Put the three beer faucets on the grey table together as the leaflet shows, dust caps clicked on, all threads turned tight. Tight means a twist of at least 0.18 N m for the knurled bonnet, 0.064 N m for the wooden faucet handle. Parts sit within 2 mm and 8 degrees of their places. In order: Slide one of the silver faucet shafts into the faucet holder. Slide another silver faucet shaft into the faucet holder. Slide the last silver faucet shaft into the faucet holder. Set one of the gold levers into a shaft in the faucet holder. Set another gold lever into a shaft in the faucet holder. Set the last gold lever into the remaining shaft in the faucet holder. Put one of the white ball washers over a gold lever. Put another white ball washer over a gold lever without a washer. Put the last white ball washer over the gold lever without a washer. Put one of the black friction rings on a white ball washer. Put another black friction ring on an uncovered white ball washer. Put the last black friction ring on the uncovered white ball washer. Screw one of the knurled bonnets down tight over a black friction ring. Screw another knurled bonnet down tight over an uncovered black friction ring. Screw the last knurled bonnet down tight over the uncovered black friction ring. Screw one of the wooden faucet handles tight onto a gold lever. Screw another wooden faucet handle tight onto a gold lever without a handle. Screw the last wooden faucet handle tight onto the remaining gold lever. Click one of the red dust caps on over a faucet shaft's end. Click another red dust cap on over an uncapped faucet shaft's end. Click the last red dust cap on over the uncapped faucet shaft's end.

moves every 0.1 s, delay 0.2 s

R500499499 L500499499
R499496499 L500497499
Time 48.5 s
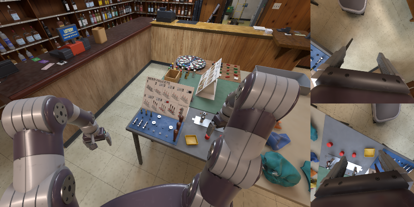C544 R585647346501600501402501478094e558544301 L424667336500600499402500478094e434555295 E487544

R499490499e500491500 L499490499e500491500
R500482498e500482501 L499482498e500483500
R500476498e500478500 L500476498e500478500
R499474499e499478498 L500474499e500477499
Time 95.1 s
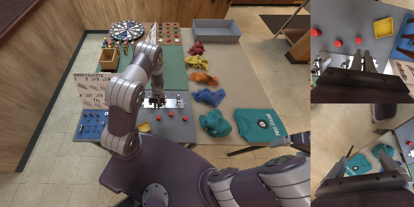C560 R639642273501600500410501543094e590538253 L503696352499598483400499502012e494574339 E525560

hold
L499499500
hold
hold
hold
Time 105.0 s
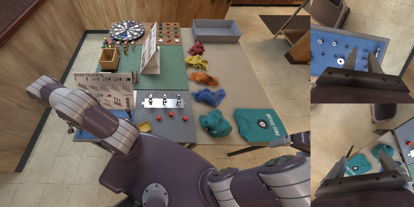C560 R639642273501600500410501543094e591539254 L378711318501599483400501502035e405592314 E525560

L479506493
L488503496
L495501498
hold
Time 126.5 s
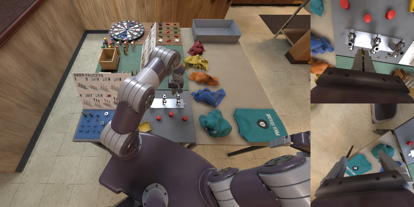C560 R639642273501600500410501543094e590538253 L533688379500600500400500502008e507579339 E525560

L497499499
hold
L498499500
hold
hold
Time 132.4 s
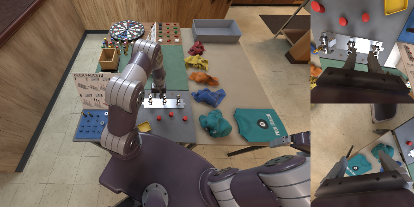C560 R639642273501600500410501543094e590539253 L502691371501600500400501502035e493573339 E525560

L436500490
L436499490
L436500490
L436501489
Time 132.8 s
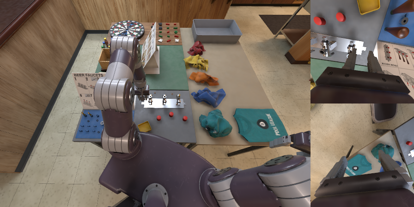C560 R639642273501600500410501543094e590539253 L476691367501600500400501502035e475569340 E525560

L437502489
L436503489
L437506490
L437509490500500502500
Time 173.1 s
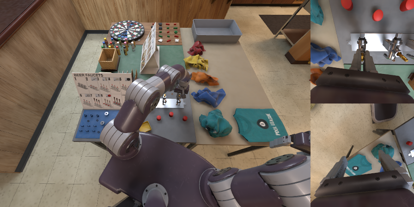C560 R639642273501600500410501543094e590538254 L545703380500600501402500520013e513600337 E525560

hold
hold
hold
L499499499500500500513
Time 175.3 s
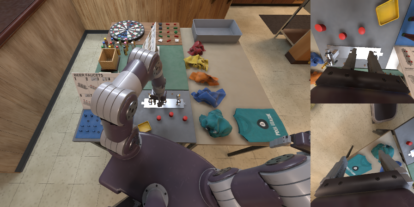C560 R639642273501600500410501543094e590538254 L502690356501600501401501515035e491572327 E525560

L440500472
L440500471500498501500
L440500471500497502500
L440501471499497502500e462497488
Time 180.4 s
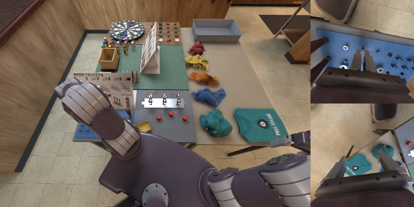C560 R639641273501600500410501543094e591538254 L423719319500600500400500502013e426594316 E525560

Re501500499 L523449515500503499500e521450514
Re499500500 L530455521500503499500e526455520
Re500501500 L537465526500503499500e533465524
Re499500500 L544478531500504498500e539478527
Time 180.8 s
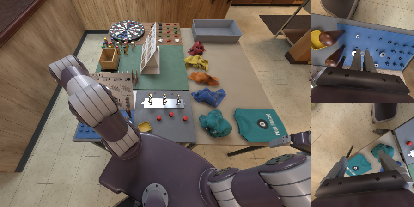C560 R639642273501600500410501543094e591538254 L432699325499600501400499506013e433574321 E525560

L548488534500504498500e545489526
L549494535500503499500e545497518
Re499501499 L549497534500503499500e546501508
L549498533500503500500e544503505
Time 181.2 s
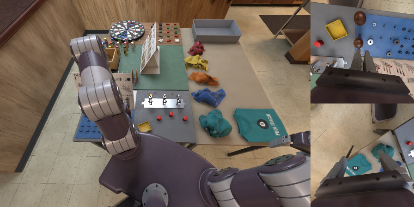C560 R639642273501600500410501543094e591539254 L451691339500600500401500511013e451564331 E525560

L550498535501503500500e542505506
Re502499500 L552499535501503499500
L551500535501503498500
L550500536502503498500
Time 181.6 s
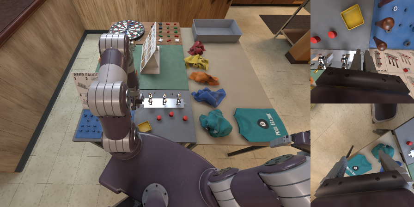C560 R639641273501600500410501543094e590538254 L472689354498600500401498515013e470564335 E525560

L549500535505502498500
L545499532508501497500
L539499528510501497500
L532499524510501497500
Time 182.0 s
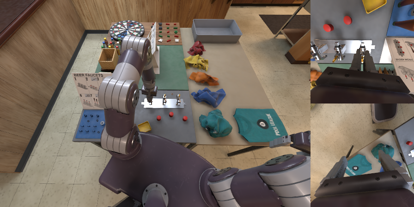C560 R639642273501600500410501543094e590538253 L493690369500600505402499519013e484569338 E525560

L525499519508500497500
L516499512506500498500
L509499507
L504499503
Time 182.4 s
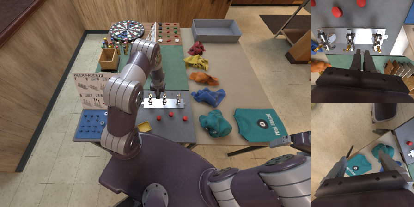C560 R639642273501600500410501543094e590538254 L506690379503599517402500519013e492572339 E525560

hold
L499499500501500500500
hold
hold
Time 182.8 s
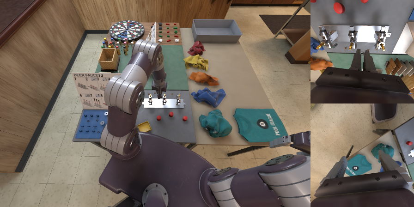C560 R639642273501600500410501543094e590538253 L508690380503598519402500519013e493573338 E525560

hold
hold
L498500499
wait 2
L499499499
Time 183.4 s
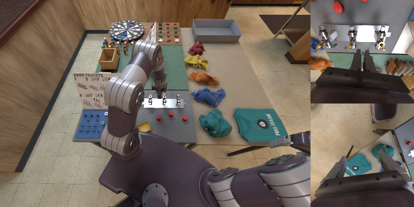C560 R639642273501600500410501543094e590538254 L507690381503598519402499519013e493573338 E525560

hold
L499499499
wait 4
L508500499
L517502498
L521503498500500499500
L521504498
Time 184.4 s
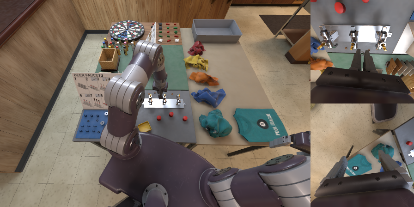C560 R639642273501600500410501543094e590538253 L510691380503598519402499519013e494573338 E525560

L514505498
L506506499
hold
hold
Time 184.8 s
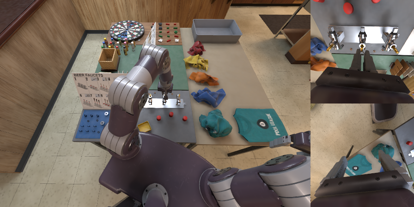C560 R639642273501600500410501543094e590538254 L517693380503598519402500519013e499576337 E525560

hold
hold
L499500499
L499502499499501500500
L499504499
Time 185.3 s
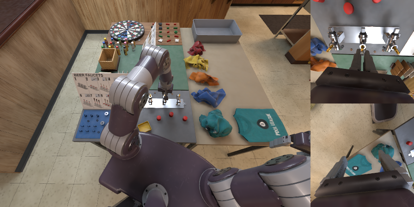C560 R639642273501600500410501543094e590538254 L518694380504598519402500519013e499577338 E525560

L499505499
L499505499
L499505499
L499505499
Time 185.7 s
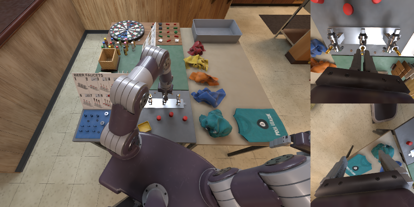C560 R639642273501600500410501543094e590538253 L518695380504598518402500520013e500578338 E525560

L499505499
L499505499
L499504499499500500500
L499503499498500500500
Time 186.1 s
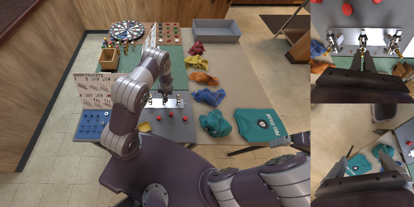C560 R639642273501600500410501543094e590538254 L518698380504598518402500520013e500580339 E525560

L499503500496500501500
L499504500494500501500
L499504500492500501500
L499504500490500502500
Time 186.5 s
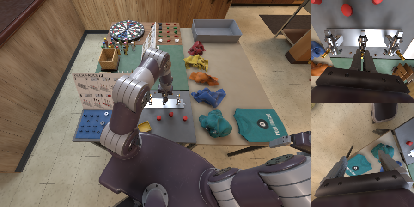C560 R639642273501600500410501543094e590538253 L518700380503599515402500520013e500582340 E525560

L499504499490500502500
L499504499
L499505499
hold
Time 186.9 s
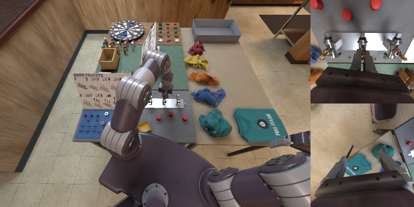C560 R639642273501600500410501543094e590538253 L518702380500600501402500520013e501587344 E525560

L499499499500500500500
hold
hold
hold
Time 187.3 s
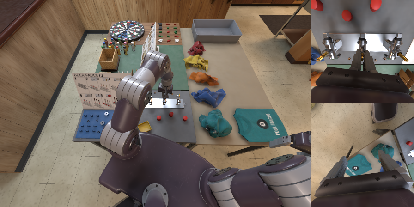C560 R639642273501600500410501543094e590538254 L518703380500600500402500520013e501588345 E525560

hold
hold
hold
L499499499500500500513
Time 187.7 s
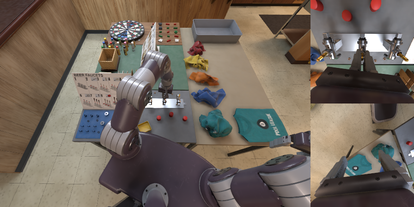C560 R639642273501600500410501543094e590538253 L518703380500600499402500520013e501588344 E525560

hold
hold
hold
hold
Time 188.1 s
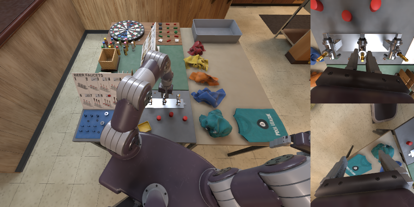C560 R639642273501600500410501543094e590538253 L518703380500600499402500520026e501587344 E525560

hold
L499487497
L497475493500500500509
L491470487500498500500
L482472480500496500500
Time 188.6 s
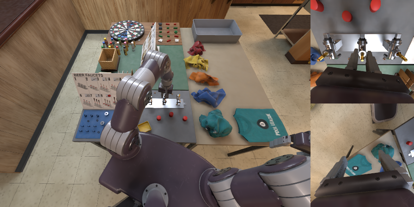C560 R639642273501600500410501543094e590538253 L518701379500600500402500520026e500586344 E525560

L467483472499492500500
L454495467499489500500
L448500464500488500500
L447500462500487500500
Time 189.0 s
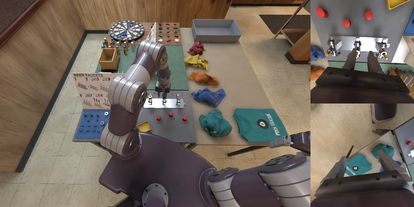C560 R639642273501600500410501543094e590538254 L510690371500600500401500513035e495573339 E525560

L447500462499487500500
L447500462499487501500
L447501461499487501500
L447501461499487501500
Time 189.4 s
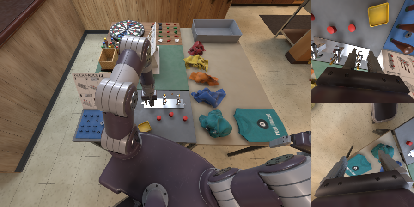C560 R639642273501600500410501543094e590538254 L488690356501600500400501494035e482566335 E525560

Re501500500 L446501461499487501500e459498479
Re501500500 L447501462500488500500e459501471
Re500500501 L446503460500487500500e458502470
Re500500501 L446505460500487500500e458505472
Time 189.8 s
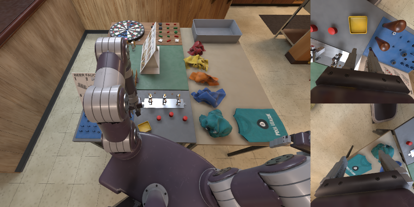C560 R639642273501600500410501543094e591538253 L466690340501600500403500475035e466564328 E525560

Re500500501 L450514462500486500500e459513477
Re500500501 L456525467500485500500e462524482
Re500500501 L472536478500487500500e473535491
Re501500500 L486543488500489501500e484542499
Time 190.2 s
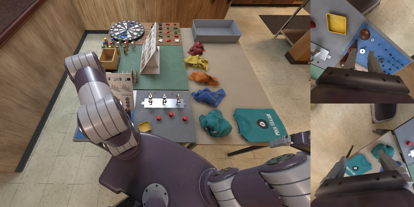C560 R639642273501600500410501543094e591538254 L444693325501600500410501456035e449567315 E525560

Re500500501 L496540495500491501500e491538503
Re500500501 L500532497500493501500e493530506
L500521498500496501500e493520507
Re498501499 L500512499500497501500e496512505
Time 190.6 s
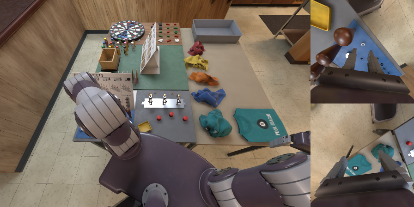C560 R639642273501600500410501543094e591538254 L436710319501600499419500441035e443584311 E525560

L500505500e498505503
L500501500501500500500e499502501
Le500500500
hold
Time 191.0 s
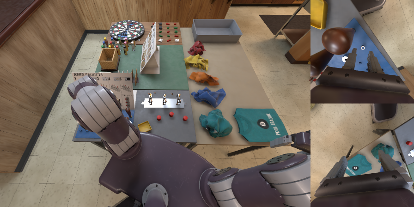C560 R639641273501600500410501543094e591538254 L436716318500600499422500437035e441589313 E525560

hold
hold
hold
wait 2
L500500499
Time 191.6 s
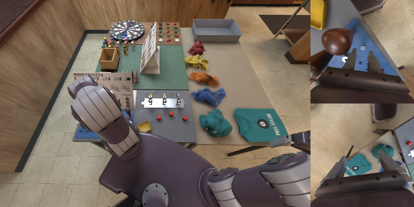C560 R639641273501600500410501543094e591538254 L436716318500600500422500437035e441589313 E525560

L501500499e498500502
Le496499505
hold
hold
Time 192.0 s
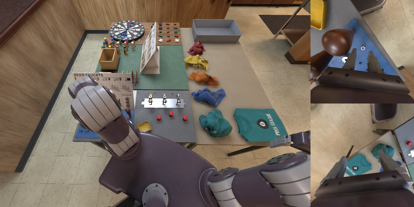C560 R639642273501600500410501543094e591538254 L436717318500600500422500437035e441590314 E525560

hold
hold
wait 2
L499508499500500500489
L499517499e491516508
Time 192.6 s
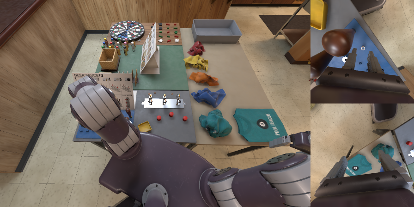C560 R639642273501600500410501543094e591538254 L436717318500600500422500437035e440590314 E525560

L499519499e487518512
Re498501499 L499518498e489517509
L499513499e492513506
Re500499500 L499508499e495508504
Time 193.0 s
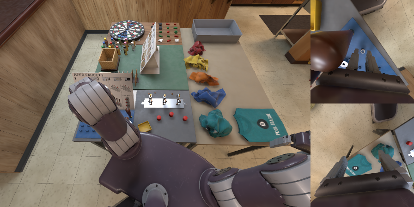C560 R639641273501600500410501543094e591538254 L436723318501600499422500437024e437595317 E525560

hold
hold
hold
L500500500501500500485
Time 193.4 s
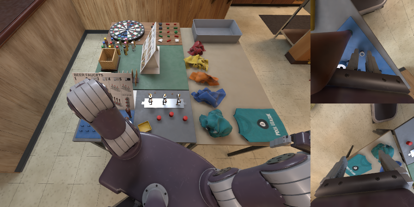C560 R639641273501600500410501543094e591538254 L436726318500600500422500437024e435599319 E525560

hold
hold
L500499499
hold
